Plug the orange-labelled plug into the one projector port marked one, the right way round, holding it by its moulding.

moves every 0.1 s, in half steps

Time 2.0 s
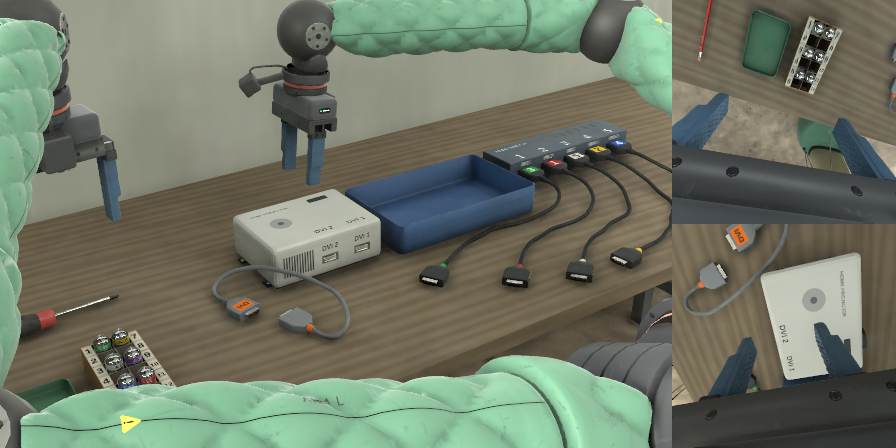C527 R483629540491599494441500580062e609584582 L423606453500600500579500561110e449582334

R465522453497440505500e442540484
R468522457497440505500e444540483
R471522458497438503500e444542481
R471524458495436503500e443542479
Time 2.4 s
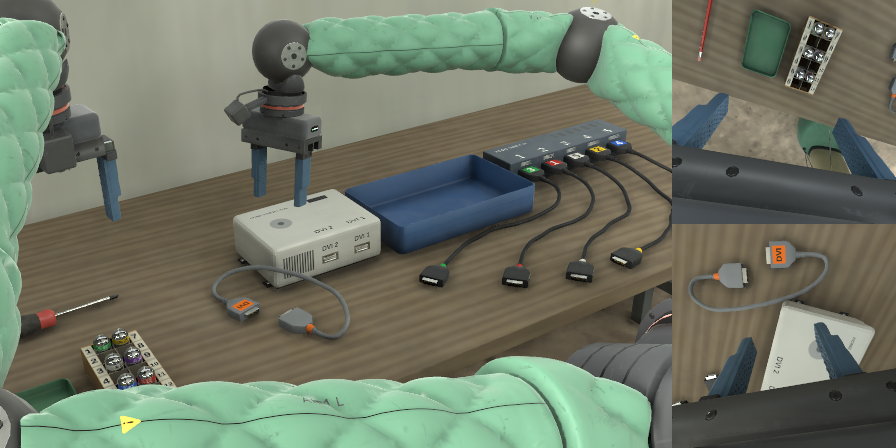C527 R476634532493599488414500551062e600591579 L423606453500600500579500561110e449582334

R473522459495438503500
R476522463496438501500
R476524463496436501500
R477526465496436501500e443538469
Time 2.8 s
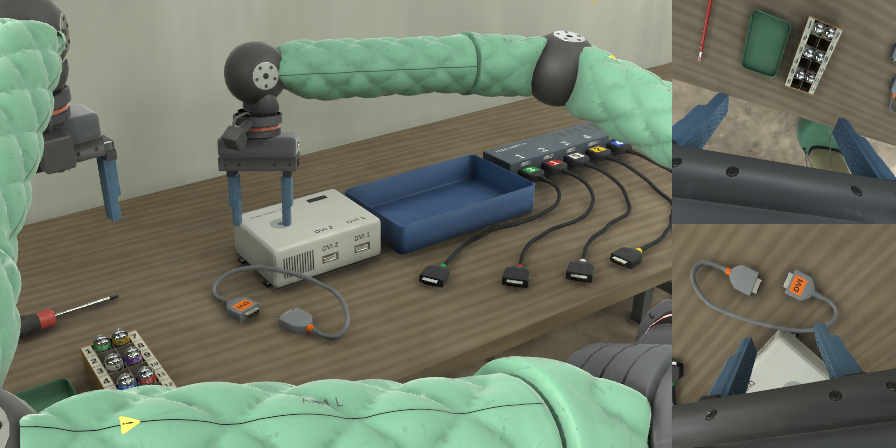C527 R470640524499598482400500507062e590599575 L423606453500600500579500561110e449582334

R479526466496436501500e446534468
R482526470496436499500e444536465
R484528471496436499500e443534463
R485530473496440499500e445536462
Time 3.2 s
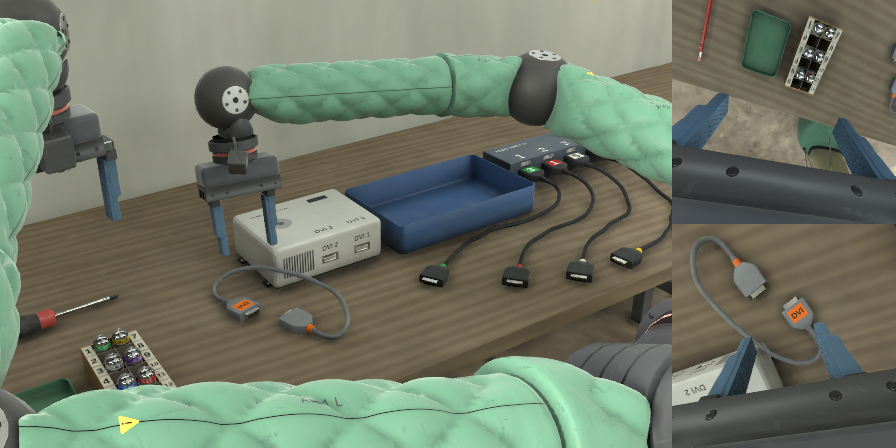C527 R465647517510598481411500454062e580604569 L423606453500600500579500561110e449582334

R488528478496446499500e454530466
R492528484498452499500
R495526487498458499500
R496530491500470498500
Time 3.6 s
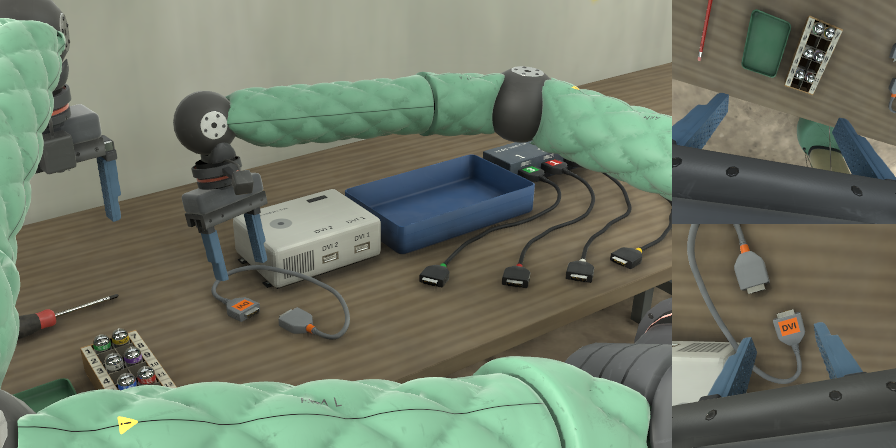C527 R462654513518597483431500427062e573609564 L423606453500600500579500561110e449582334

R496532493500486500500
R499526494500496500500
hold
hold
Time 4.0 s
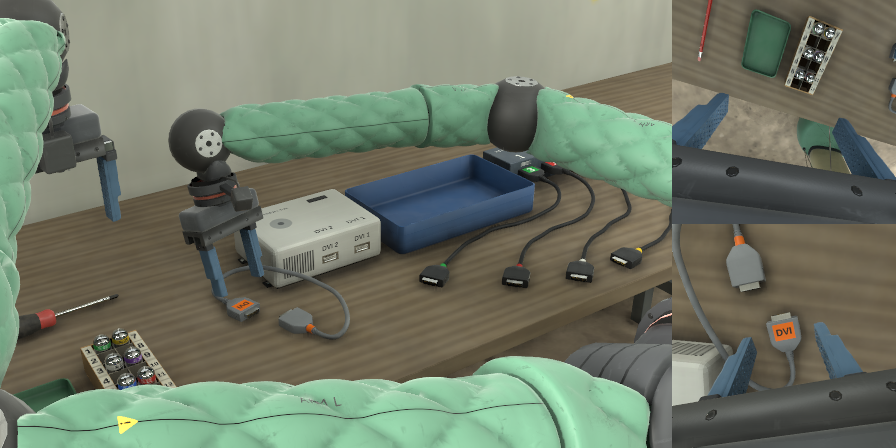C527 R461659512519597484434500425062e571613563 L423606453500600500579500561110e449582334

hold
hold
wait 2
R506494500
hold
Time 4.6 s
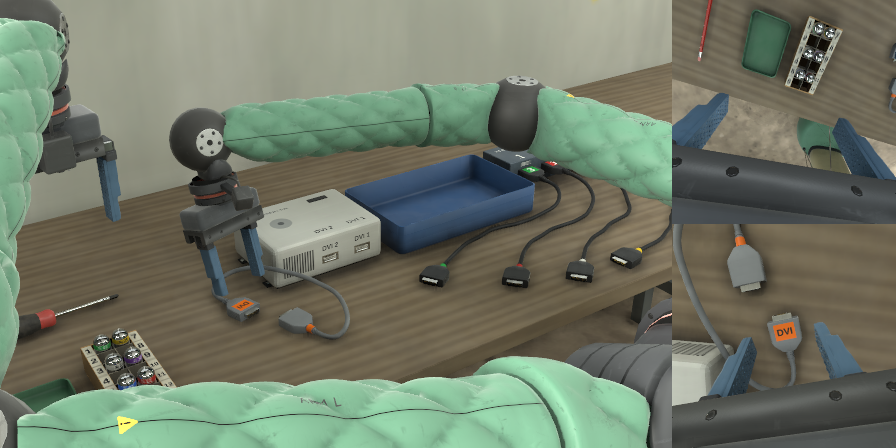C527 R462658513519597484434500425062e571613563 L423606453500600500579500561110e449582334

hold
hold
R502516500e492512492
R502536500e487522491
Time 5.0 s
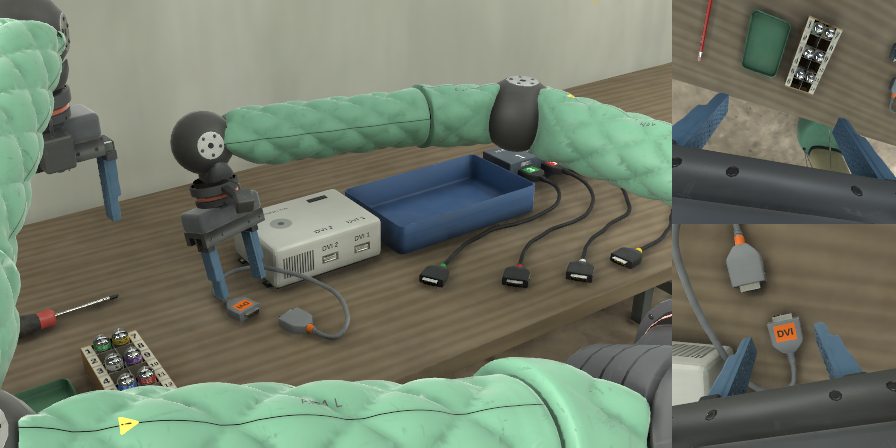C527 R462661513519597484434500425062e571613563 L423606453500600500579500561110e449582334

R502544500e490530492
R504540499e492530494
R504532499e487526491
R502522500
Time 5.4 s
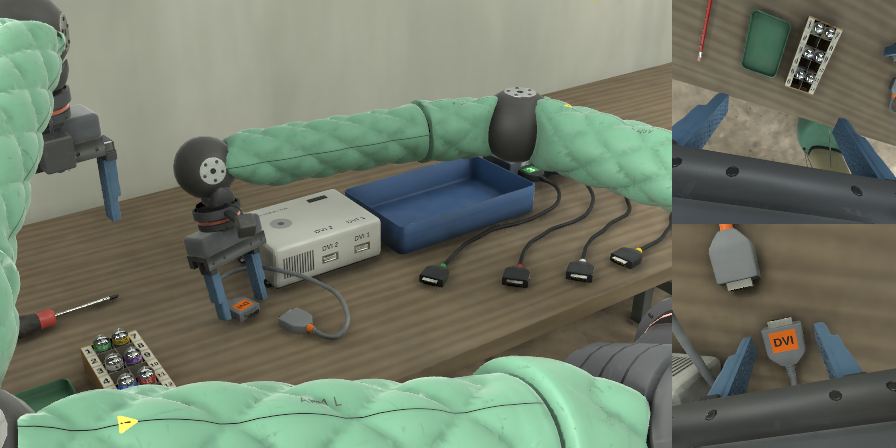C527 R462669512519597484434500425062e571617564 L423606453500600500579500561110e449582334

R502510500
hold
hold
hold
R504496499500500500460
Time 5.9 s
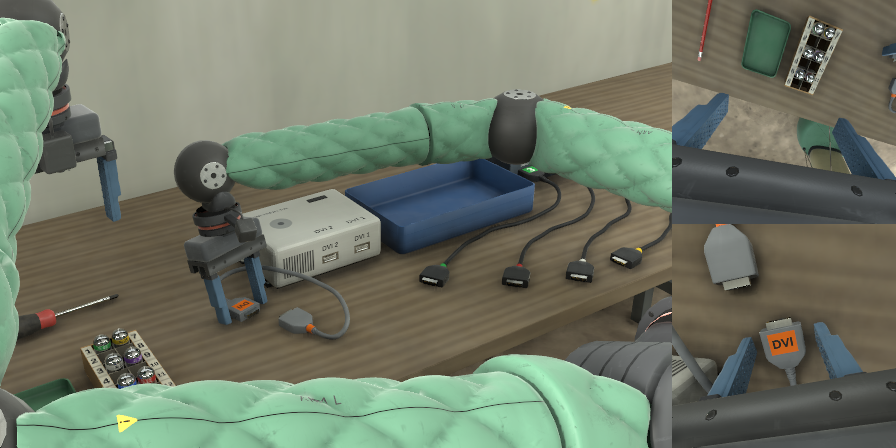C527 R462670513519597484434500425062e571618564 L423606453500600500579500561110e449581334

R504496499500500500460
R502496500500500500460
R502496500500500500460
R502496500500500500490
R502496500500500500490
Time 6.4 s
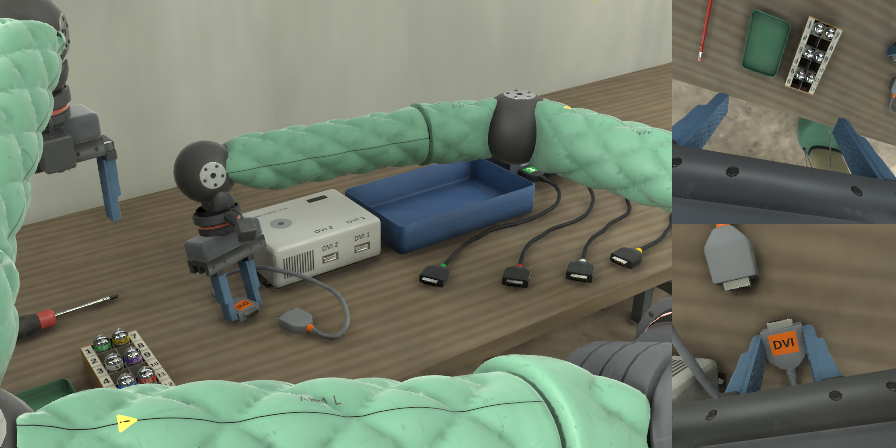C527 R462670512519597484434500425039e571618564 L423606453500600500579500561110e449581334

R504488499500502500490
R505472497500506502500
R507462494500516502500
R508460492500532500500e502490501
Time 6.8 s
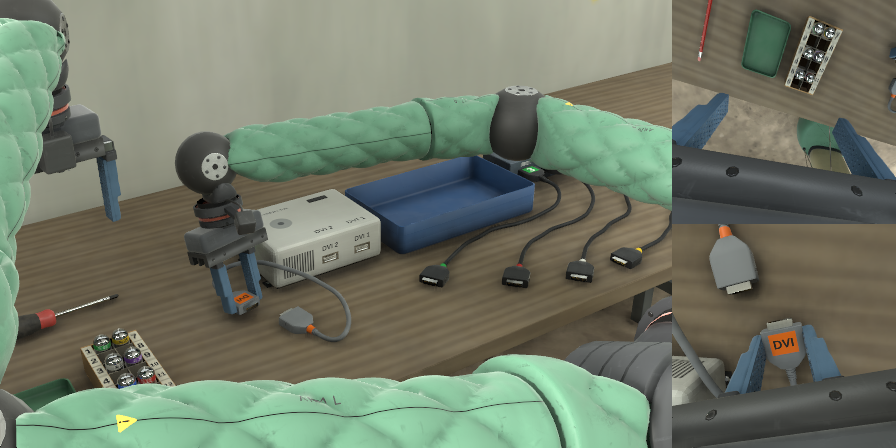C527 R462667512518597483431500427039e572616564 L423606453500600500579500561110e449581334

R512466491500546500500e510488508
R515470488500556500500e516490513
R518476489500562500500e519496516
R520474491500562500500e521494517
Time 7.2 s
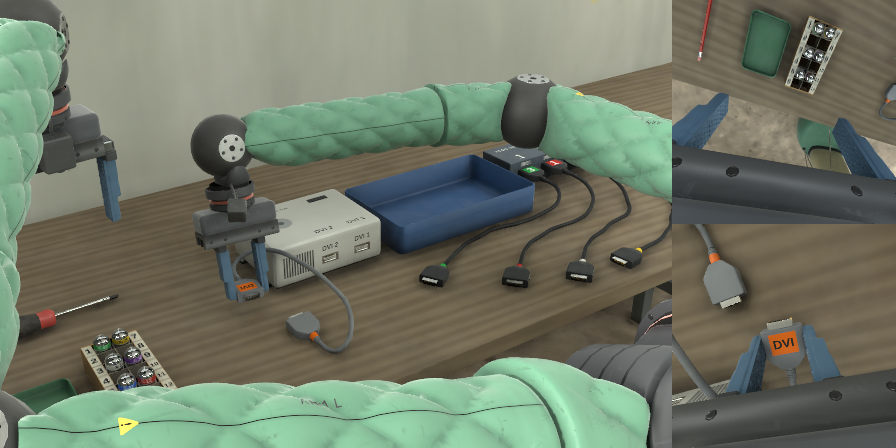C527 R465660510510597478408500461039e577613569 L423606453500600500579500561110e449581334

R523480492500564502500e526494520
R524486496500562502500e530494521
R526486497500562500500e528494520
R529488499500564500500e530488519
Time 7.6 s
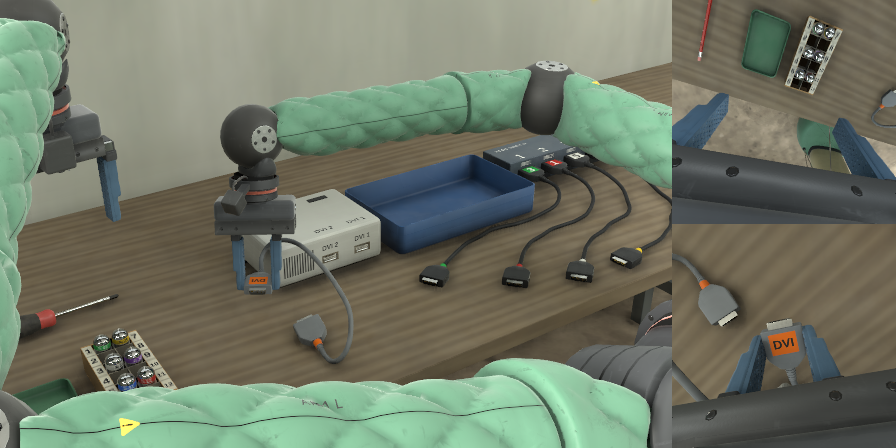C527 R469658509498597477400500506039e585610574 L423606453500600500579500561110e449582334

R529488501500564500500e530486519
R532492504500562498500e529486517
R534492506500564498500e531480517
R537496509501566498500
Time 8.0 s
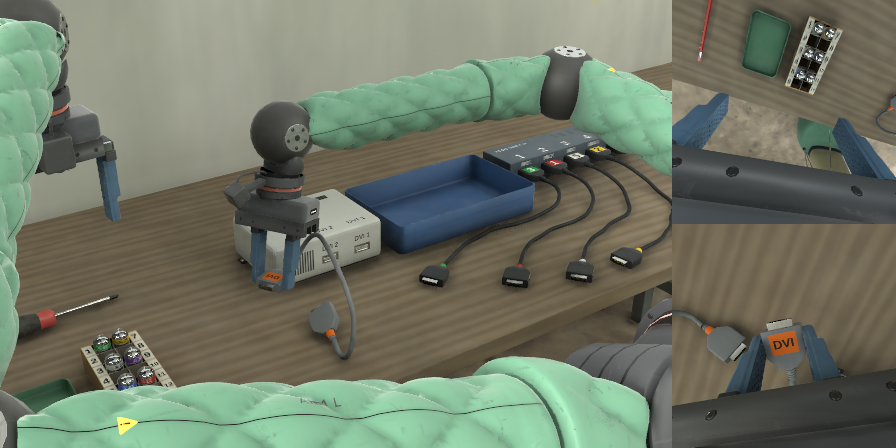C527 R475657509488597480413500549039e594605579 L423606453500600500579500561110e449582334

R536492511502566500500
R534496512500562500500
R534498512500562498500e525480510
R535498514500560498500e525474508
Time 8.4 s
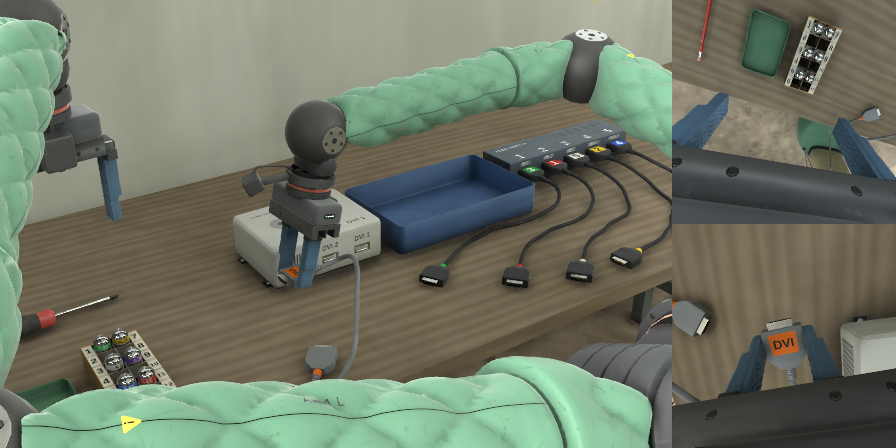C527 R482656512481597488445500584039e602599582 L423606453500600500579500561110e449582334

R537498517500560500500
R540500519500562500500
R542500520500562498500
R540500521500558498500
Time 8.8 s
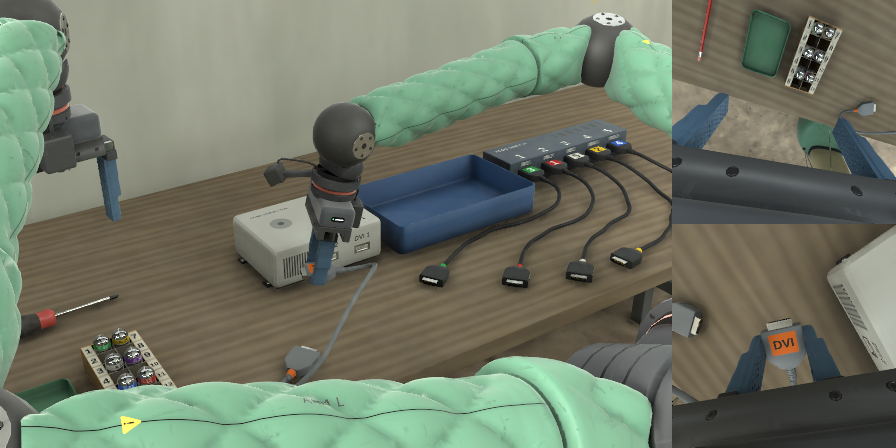C527 R490657516478598497487500599039e609594585 L423606453500600500579500561110e449582334

R541502524500560498500e522478505
R544504526500560498500
R544504528500560498500
R545504530500560500500
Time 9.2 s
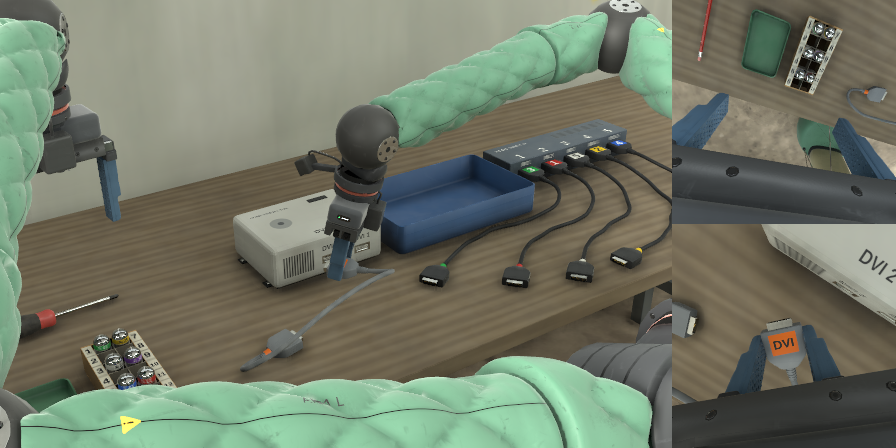C527 R498658521480598506531500595039e615589586 L423606453500600500579500561110e449582334

R543506532500560500500
R542508535500558498500e520490505
R539508533500554498500e516494504
R535508532500550498500e514498505
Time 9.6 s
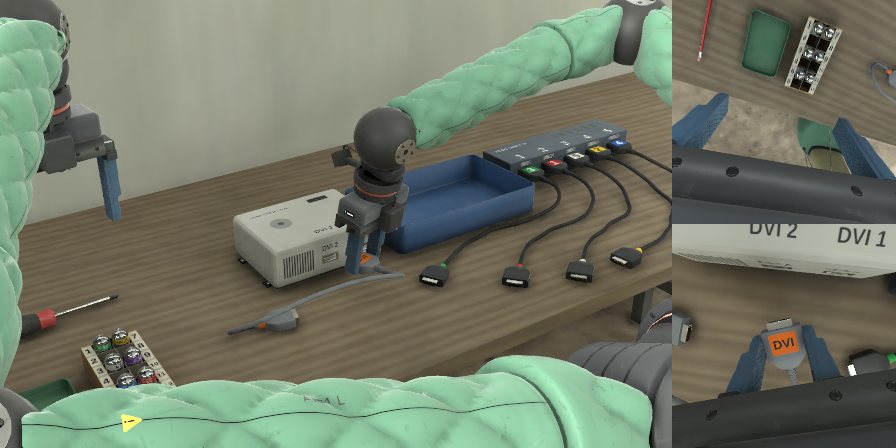C527 R507660528485598514567500574039e621586588 L423606453500600500579500561110e449582334

R529510532500542500500
R524508531500536500500
R516510529500526500500
R508512533
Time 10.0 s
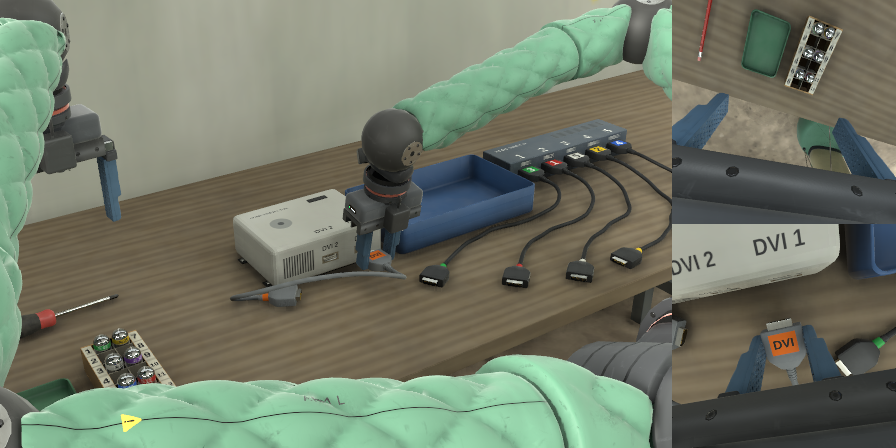C527 R511662534489598517583500555039e625587589 L423606453500600500579500561110e449582334

R503510528
R502504514
hold
hold
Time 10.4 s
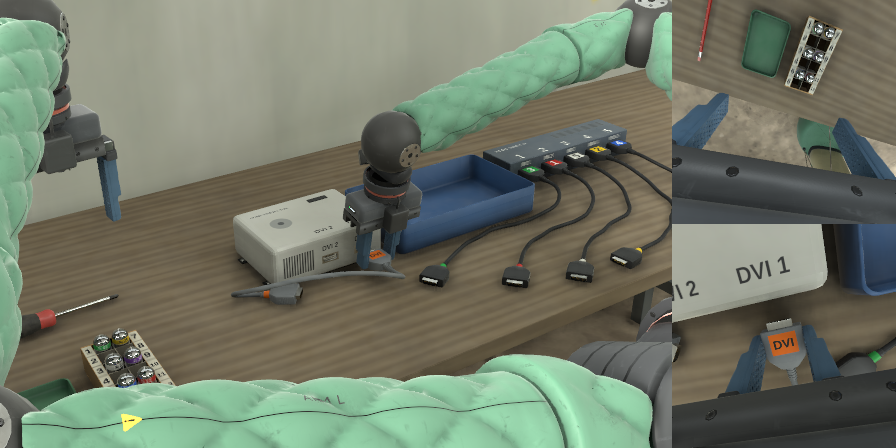C527 R512665539489598517585500553039e626588590 L423606453500600500579500561110e449582334

hold
hold
R500496508500502500500
R498496515
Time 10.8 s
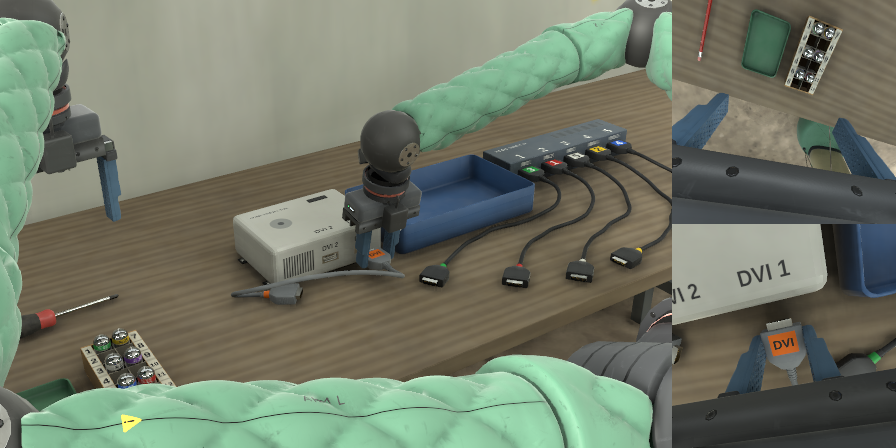C527 R511664540489598517585500552039e626588590 L423606453500600500579500561110e449582334

R494496518
R494496518502502501500
R495496514
R498498509
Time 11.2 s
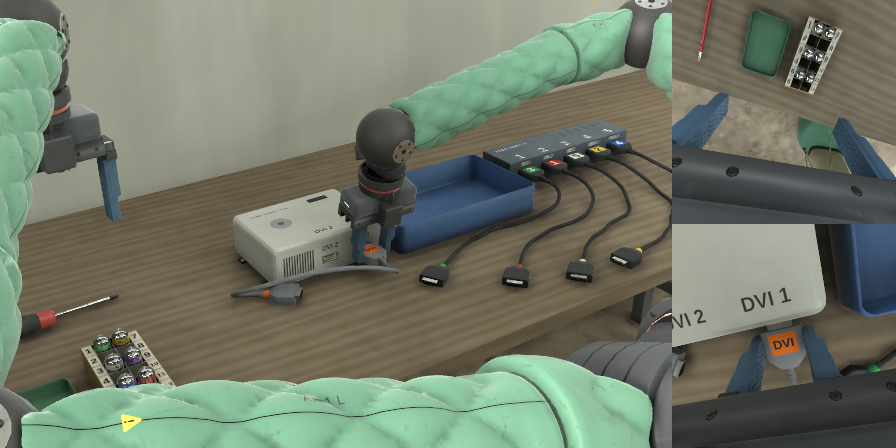C527 R510664543489598518586500551039e627589590 L423606453500600500579500561110e449582334

R500498506
R498496507
R498496509
R496496509
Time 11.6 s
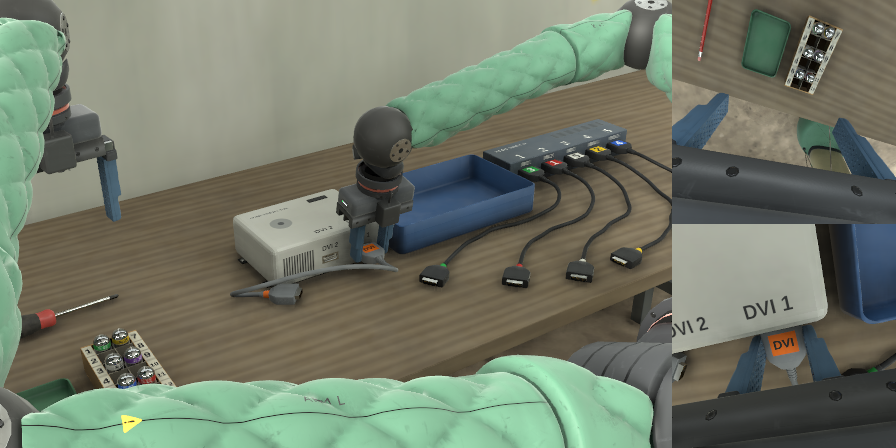C527 R509664544490598518586500552039e627589590 L423606453500600500579500561110e449582334

R495496514e489502497
R492496517e489500497
R490496519
R489496521
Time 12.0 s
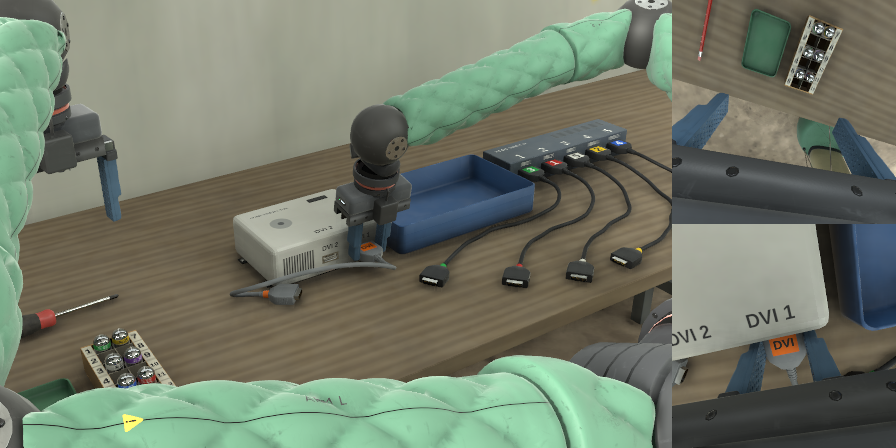C527 R508664545490598517586500551039e626589590 L423606453500600500579500561110e449582334

hold
hold
R496498509
R499496504
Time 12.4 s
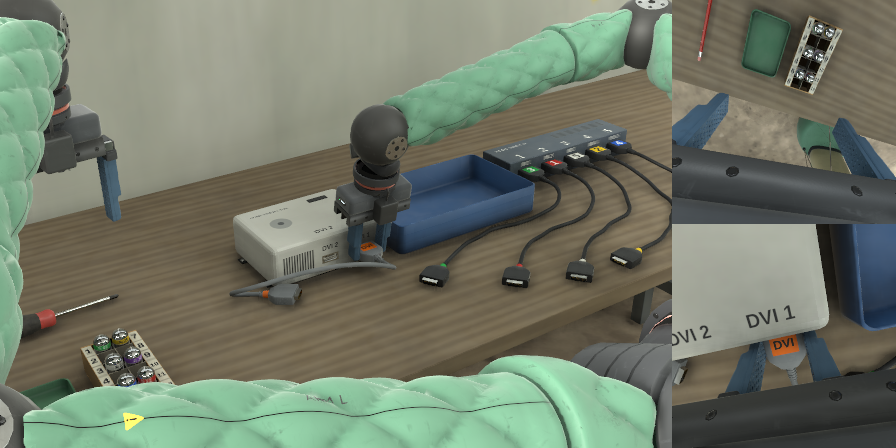C527 R508664545490598517586500552039e626589590 L423606453500600500579500561110e449581334

R502496500
R503496497
hold
hold
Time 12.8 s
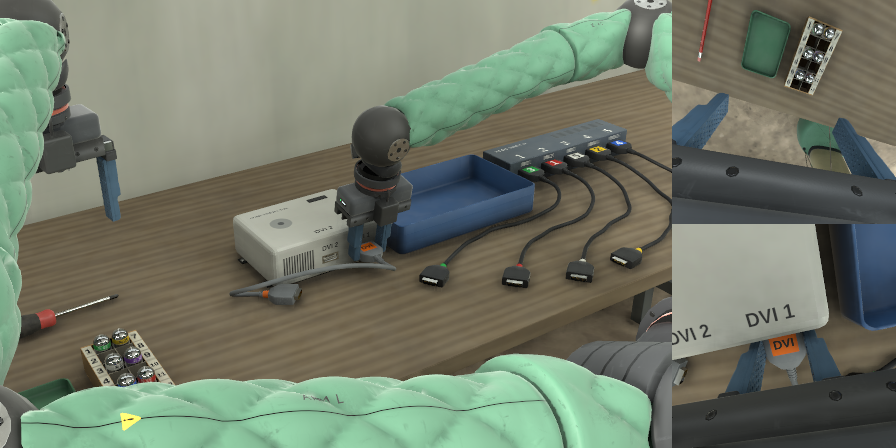C527 R508664545489598518586500552039e626589590 L423606453500600500579500561110e449582334

hold
R503496497500500500527 L504496499
hold
hold
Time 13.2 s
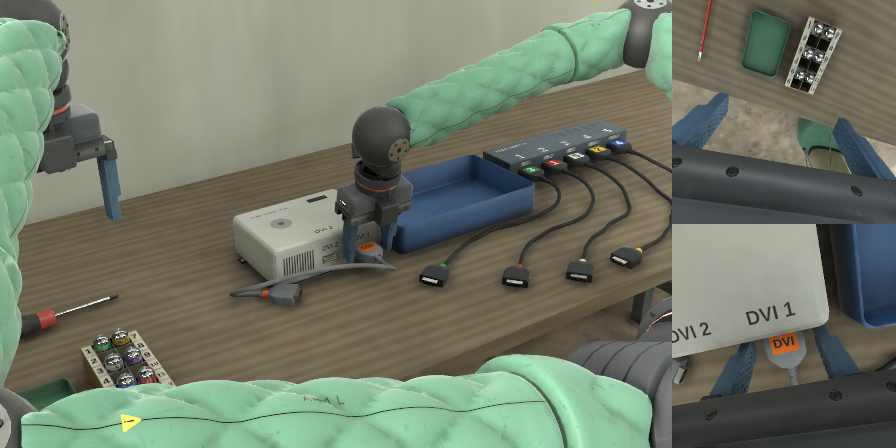C527 R509664545489598518586500552066e626589590 L423606453500600500579500561110e449582334

hold
R504496499
R505480497
R506462492
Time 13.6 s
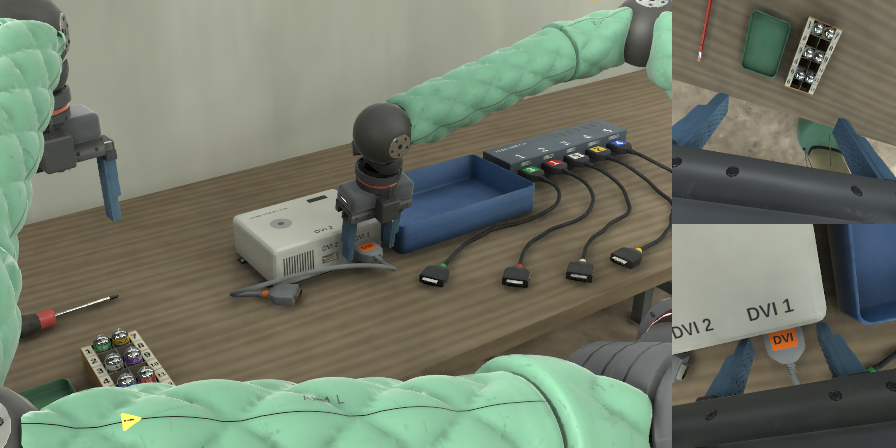C527 R509662544489598518586500552066e627588590 L423606453500600500579500561110e449582334

R511442485e498476492 L503496497
R515428478e504464491
R520418472e503462489
R523416467e503462489
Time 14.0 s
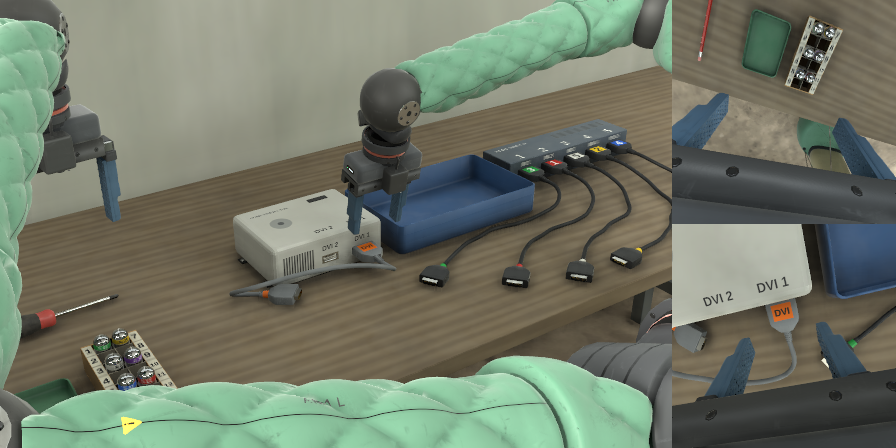C527 R511649540489598518586500552066e629580588 L423606453500600500579500561110e449582333

R523422467e503466489
R523434469e501470489
R522444472e500478492
R517454477e498482492
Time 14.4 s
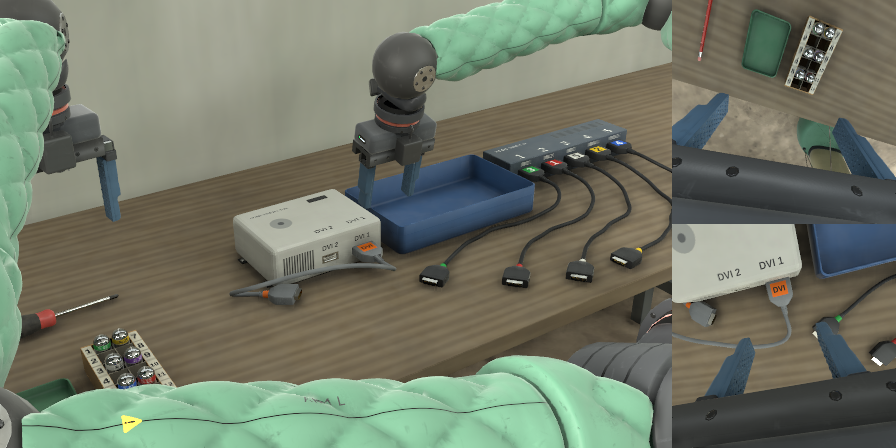C527 R516634533489598518586500552066e631572586 L423606453500600500579500561110e449582334

R511472487e495492495
hold
R502498500
hold
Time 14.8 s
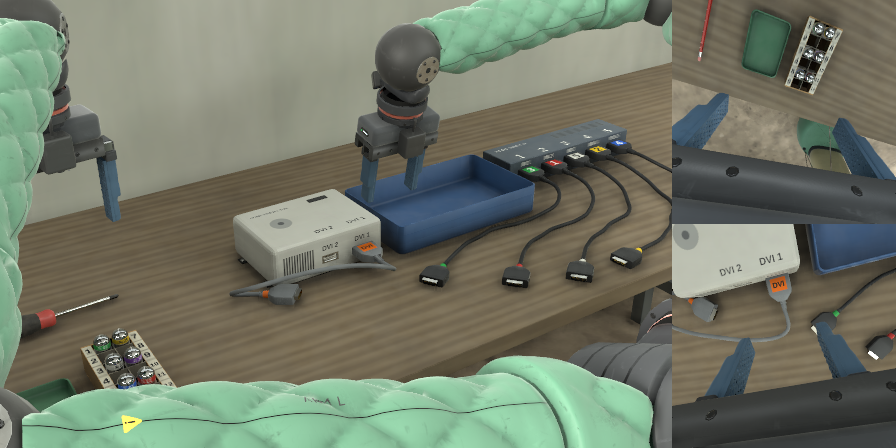C527 R517632532489598518586500552066e632570585 L423606453500600500579500561110e449582334

hold
hold
hold
hold
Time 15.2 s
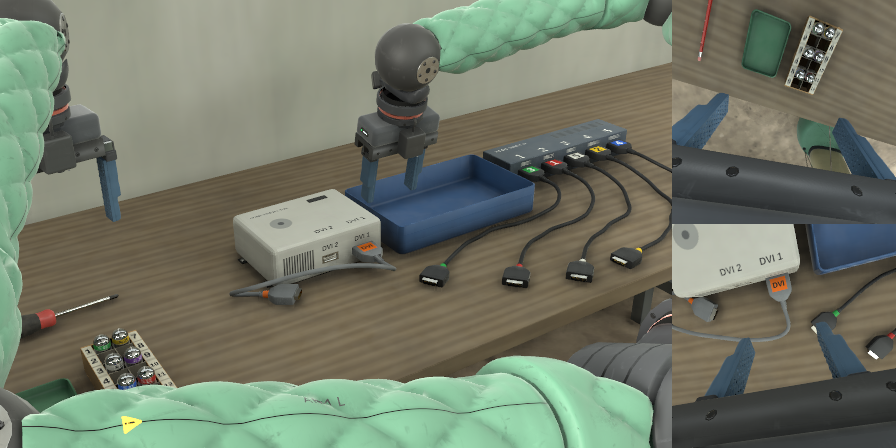C527 R517632532489598518586500552066e632570585 L423606453500600500579500561110e449582334

hold
hold
hold
hold
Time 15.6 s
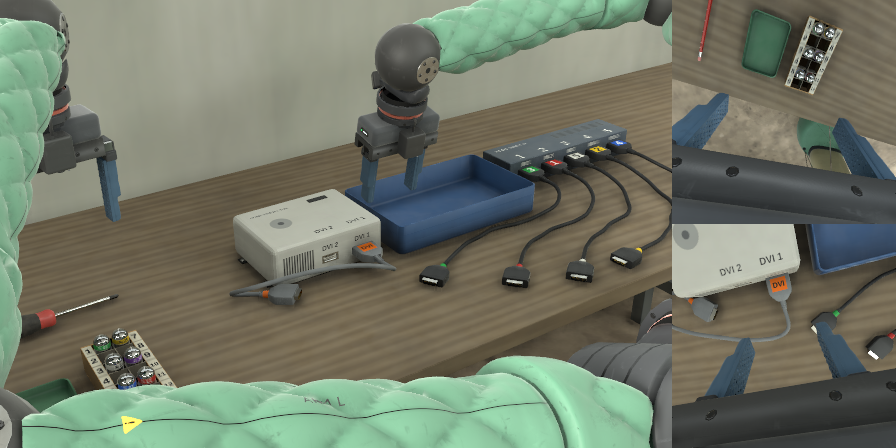C527 R517632532489598518586500552066e632570585 L423606453500600500579500561110e449582334

done
